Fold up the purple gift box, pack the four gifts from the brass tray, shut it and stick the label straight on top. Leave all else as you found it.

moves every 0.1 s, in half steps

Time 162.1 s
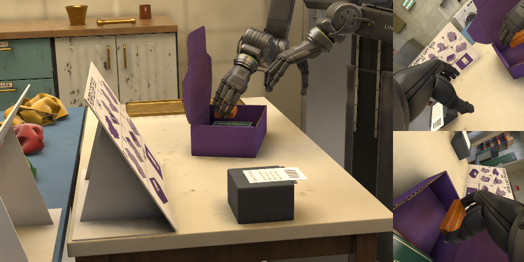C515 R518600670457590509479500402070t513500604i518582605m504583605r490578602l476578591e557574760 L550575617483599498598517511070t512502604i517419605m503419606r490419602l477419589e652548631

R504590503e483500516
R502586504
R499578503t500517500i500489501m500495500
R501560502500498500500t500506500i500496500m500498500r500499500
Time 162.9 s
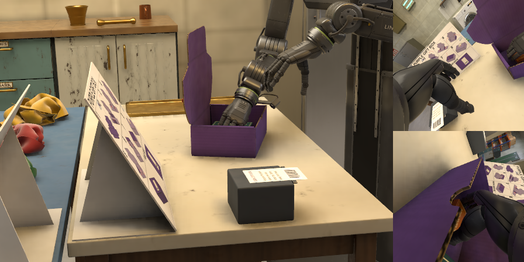C515 R518621670457590509480500402075t513498604i518585604m504585605r490579602l476579590e555575762 L550575617483599498598517511070t512502604i517419605m503419606r490419602l477419589e652549631

Rt500494500i500502500m500504500r500505500l500506497
Rt500492499i500503500r500510500l500509496
Ri500503500r500510500
Rr500507500l499506497
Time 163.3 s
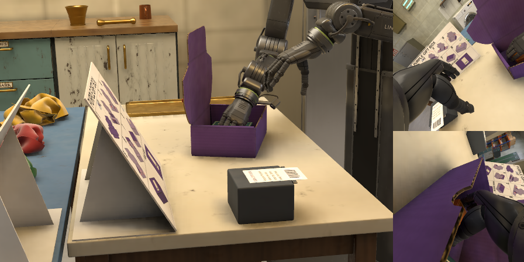C515 R518621670457590509480500402081t513491604i518588604m504589605r489589602l477585587e555575761 L550575617483599498598517511070t512502604i517419605m503419606r490419602l477419589e652549631

Rr500501500
hold
hold
R501496502
Ri500499500
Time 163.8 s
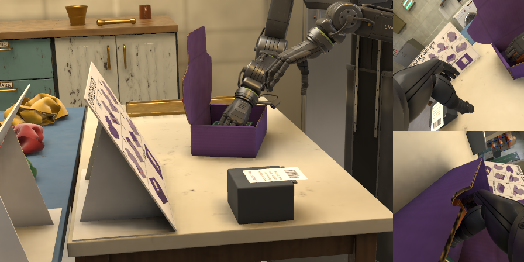C515 R518621670457590509480500402081t513489603i518589604m504589605r489590602l476588586e555575761 L550575617483599498598517511070t512502604i517419605m503419606r490419602l477419589e652549631

hold
hold
hold
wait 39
R501492502
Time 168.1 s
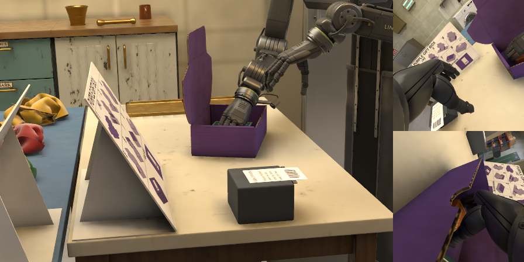C515 R518621670457590509480500402081t513489603i518588604m504589605r489590602l476588586e555575761 L550575617483599498598517511070t512502604i517419605m503419606r490419602l477419589e652549631

R501460502
R499424503
R499396503
R501390506t499506501i500495501m499497500r500497500l500498501
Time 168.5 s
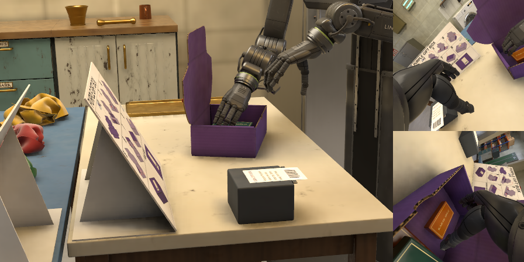C515 R518608669457590509480500402081t513490603i518588604m504589605r489590602l476588586e554574762 L550575617483599498598517511070t512502604i517419605m503419606r490419602l477419589e652549631

R505406531500500496500m499495500r500495500l500496502
R510432562499502489500m500495500r500495500l500497501
R514460599498502483500t500505501i500497501m500499500r500497500l500498501e483506588
R517478622496500480500t500501500i500499500m500498500l501498501e475500617
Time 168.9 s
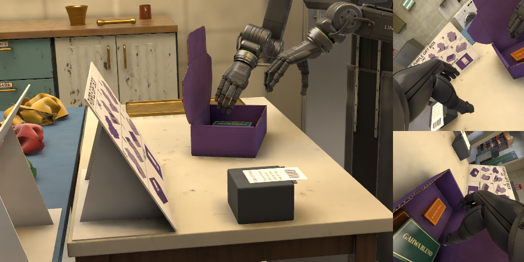C515 R520598677462592508480500402075t512496604i518583605m503584605r490584602l476584588e553575768 L550575617483599498598517511070t512502604i517419605m503419606r490419602l477419589e652549631

R520490636495500478500r500499500e481492636
R523494642496500475500
R523496642496500475500t500499500
R523496642496500475500
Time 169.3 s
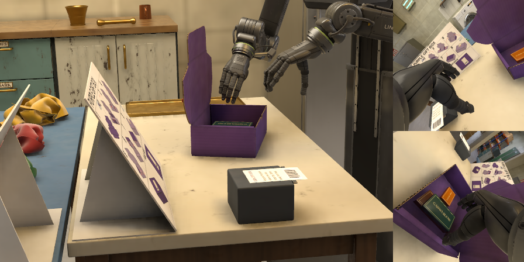C515 R524596703476597504480499402074t513496604i518583605m503583605r490584602l477582589e551573792 L550575617483599498598517511070t512502604i517419605m503419606r490419602l477419589e652548631

R523498642496500475500
R520502641498500474500
R514516639499500476500
R505530638497502477500
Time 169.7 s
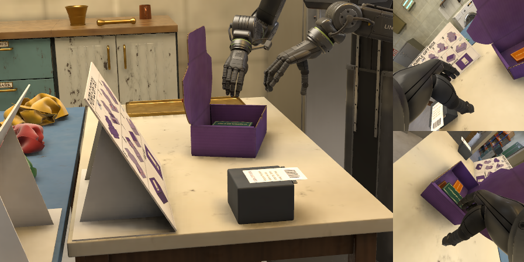C515 R527597727490599502480500402075t513496604i518583605m503583605r490584602l477582589e553562818 L550575617483599498598517511070t512502604i517419605m503419606r490419602l477419589e652548631

R494538634496506480500
R481534632497514481500e502384607
R463522628498526488500e510392587
R448510624499536494500e525406568
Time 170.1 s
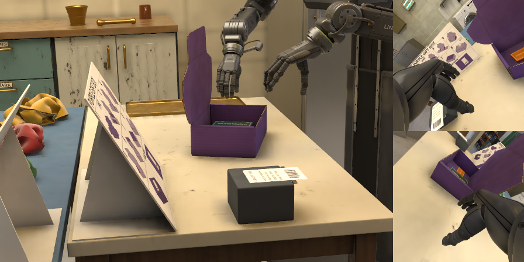C515 R525602746500600500473500404075t513496604i518583605m503583605r490584602l477582589e554543838 L549575617483599498598517511070t512502604i517419605m503419606r490419602l477419589e652549631

R438502623502544499500e544426554
R436500624503546501500e554442542
R434498625503548501500e558454533
R433498626503548501500e566474522
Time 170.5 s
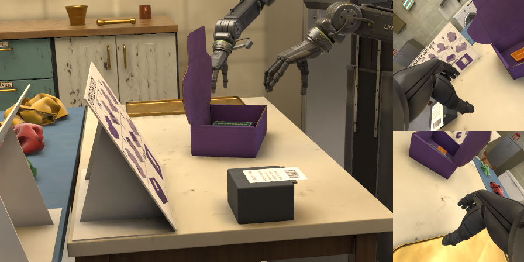C515 R512602769501600499447500415075t513496604i518583605m503583605r490584602l477582589e561531846 L550575617483599498598517511070t512502604i517419605m503419606r490419602l477419589e652549631

R433498626503548501500e578502506
R433500626503548501500e588532492
R434500627503548501500e585554478
R435500627503550501500e573566466
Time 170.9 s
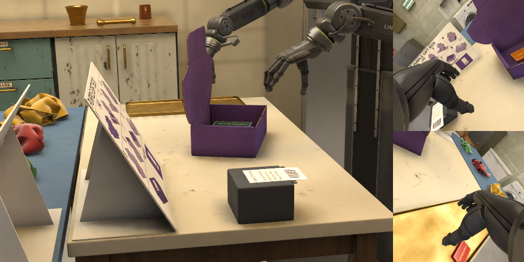C515 R500602791501600499425500434075t513496604i518583605m503583605r490584602l477582589e574533846 L550575617483599498598517511070t512502604i517419605m503419606r490419602l477419589e652549631

R436500624503550501500e548554470
R441500617503546501500e521534480
R460502582501532502500
R479502545
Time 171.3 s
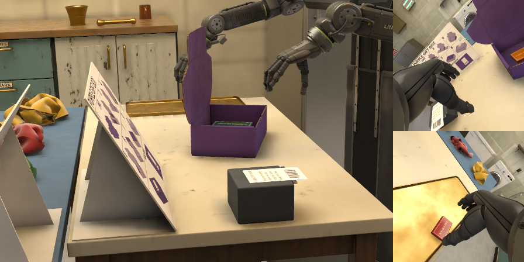C515 R491602808500600499412500453075t513496604i518583605m503583605r490584602l477582589e579539843 L549575618483599498598517511070t512502604i517419605m503419606r490419602l477419589e652549631

hold
R500500504502502499500
hold
hold
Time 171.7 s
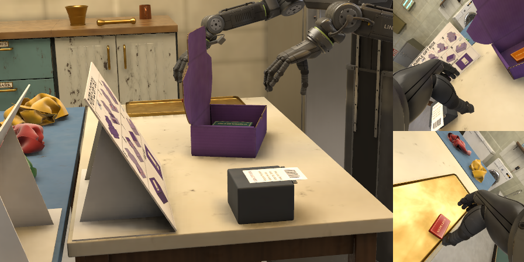C515 R490602809500600500411500454075t513496604i518583605m503583605r490584602l477582589e579540842 L550575617483599498598517511070t512502604i517419605m503419606r490419602l477419589e652549631

hold
hold
hold
R504500498
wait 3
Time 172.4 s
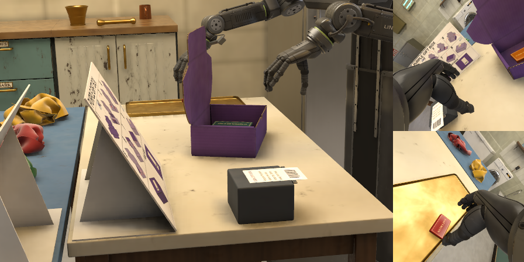C515 R491602809500600500411500454075t513496604i518583605m503583605r490584602l477582589e579540842 L550575617483599498598517511070t512502604i517419605m503419606r490419602l477419589e652549631

R502532499501502502500
R503562501
R503582501
R503582501
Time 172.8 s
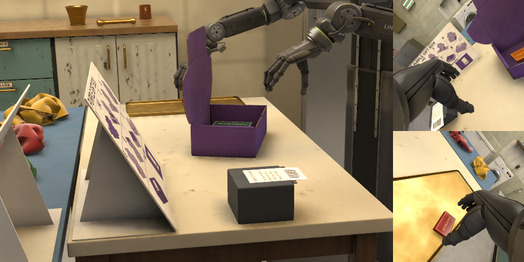C515 R491609809500600500411500455075t513496604i518583605m503583605r490584602l477582589e578543840 L550575617483599498598517511070t512502604i517419605m503419606r490419602l477419589e652549631

R503566501
R502548499
R501526502
hold
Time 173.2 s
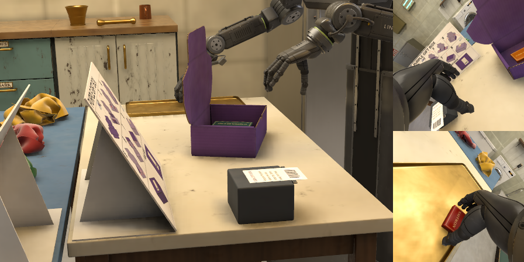C515 R491620809500600500411500455075t513496604i518583605m503583605r490584602l477582589e576547838 L549575617483599498598517511070t512502604i517419605m503419606r490419602l477419589e652549631

hold
R502500499t500503500i500496500m500497500r500497500l500490503
Rt500506500i500494500m500495500r500495500l500487503
Ri500494500m500495500r500495500
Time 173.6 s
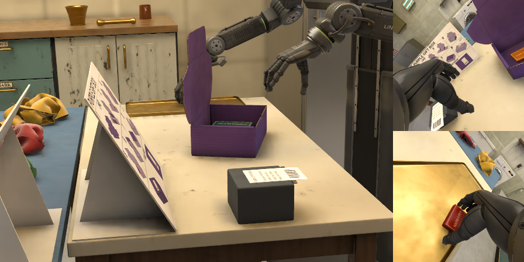C515 R491621809500600501411500455069t513499604i518579605m503581605r490581602l477574591e576547838 L550575617483599498598517511070t512502604i517419605m503419606r490419602l477419589e652549631

Rt500505500i500494500m500495500r500495500l500493501
Rt500505500i500494500m500495500r500495500l500494500
Rt500505500i500494500m500495500r500495500
Rt500505500i500494500m500495500r500495500l499496500
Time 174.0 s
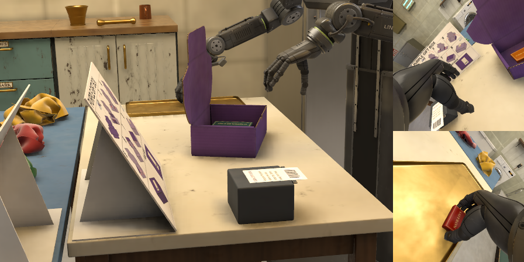C515 R491621809500600501411500455057t513504604i518573605m503575605r490575602l477566592e576547838 L550575617483599498598517511070t512502604i517419605m503419606r490419602l477419589e652549631

Rt500505500i500494500m500495500r500495500l499495500
Rt500500501i500499500m500495500r500495500l500495500
Rt500499500m500495500r500495500l500495500
Ri500501500m500498500r500498500l500495500
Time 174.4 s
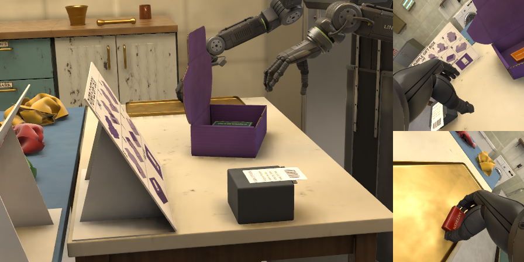C515 R491621809500600500411500455053t513504605i518570605m503570605r490569602l477560592e576547838 L550575617483599498598517511070t512502604i517419605m503419606r490419602l477419589e652549631

Rt500510500i500496500l500507500
Rt501519499i500491500m500499500r500499500
Rt501525497i500488499m500496499r500498500
Rt501522497m500495499
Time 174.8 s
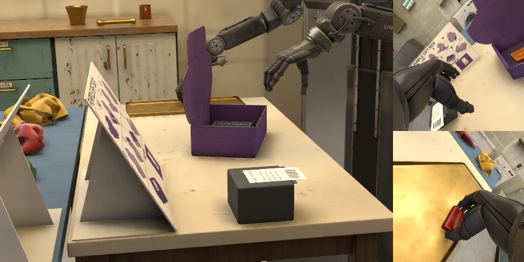C515 R491621809500600501411500455050t513507605i518569605m503570605r490570602l477566592e576547838 L550575617483599498598517511070t512502604i517419605m503419606r490419602l477419589e652549631

Rt500522497i500487499m500493499l500499500
hold
Ri499487498
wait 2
R500478500
R503456496
R510436484500494500500
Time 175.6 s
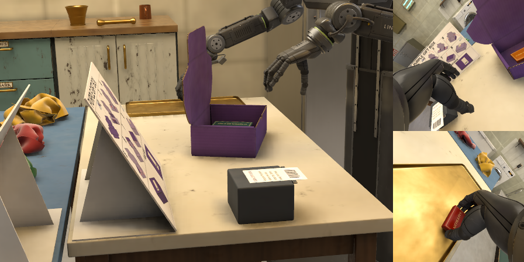C515 R491618809500600500411500455050t513507605i517569605m503570605r489570602l477565592e577546838 L549575617483599498598517511070t512502604i517419605m503419606r490419602l477419589e652549631

R521430466500486500500
R536442436500474500500
R551458408500466500500
R561472389498460501500
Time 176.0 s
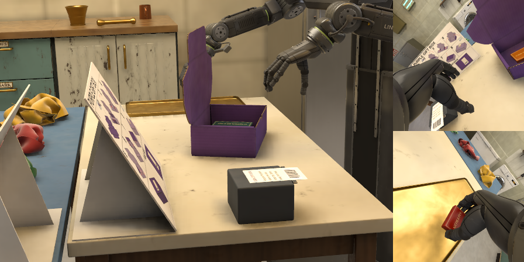C515 R496608800499600501417500445050t513507605i517569605m503570605r489570602l477565592e579542841 L550575617483599498598517511070t512502604i517419605m503419606r490419602l477419589e652549631

R565476382498456501500
R567482381497454499500t499522497i500487499r501497499
R567486381499454498500
R567492381499454498500
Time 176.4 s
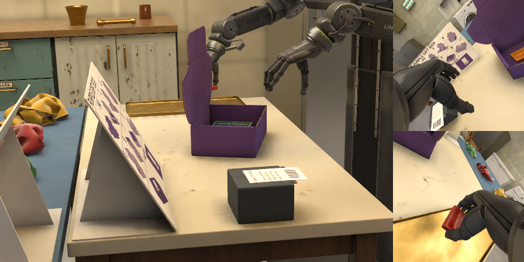C515 R507604780499600501434500425050t513507605i517569605m503570605r490570602l477565592e578542841 L550575617483599498598517511070t512502604i517419605m503419606r490419602l477419589e652549631

R568494381499454498500
R567494379497454499500e461534478
R567494379497454499500e456542469
R567494379497454499500e454548461
